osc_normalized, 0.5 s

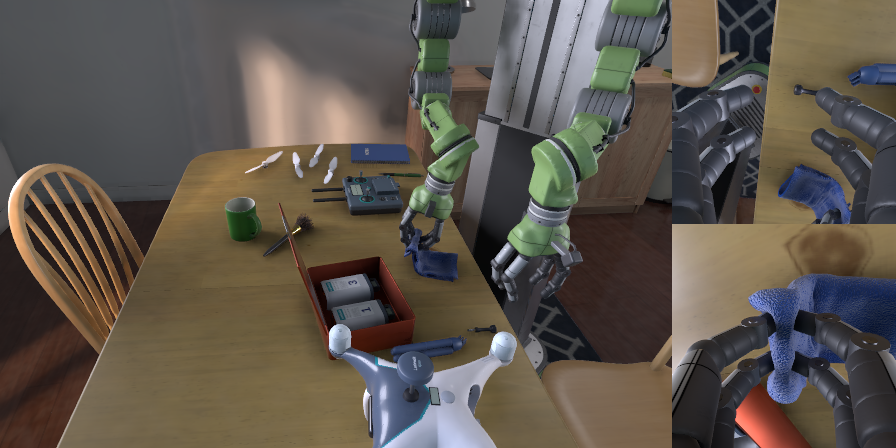R 310 -31 66, 12 -19 -98, -50 83 -22, 3, tips 19 -7 148, 18 12 146, -18 9 146, -18 -11 148. L 362 253 136, 0 0 -100, 85 -52 0, 45, tips 18 31 146, 18 -31 147, -18 -31 147, -18 31 146. Camera 1032 475 672, -57 -62 -54, -74 68 0

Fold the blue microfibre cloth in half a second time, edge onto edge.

[-0.142, 0.248, -0.022, -0.401, -0.223, -0.034, 1.00, 0.000, 0.000, 0.000, 0.000, 0.000, 0.000, 0.000, 0.000, 0.000, 0.000, 0.000, 0.000, 0.327, 0.458, 0.242, -0.003, -0.009, 0.135, 0.28, 0.000, 0.000, 0.000, 0.000, 0.000, 0.000, 0.000, 0.000, 0.000, 0.000, 0.000, 0.000]
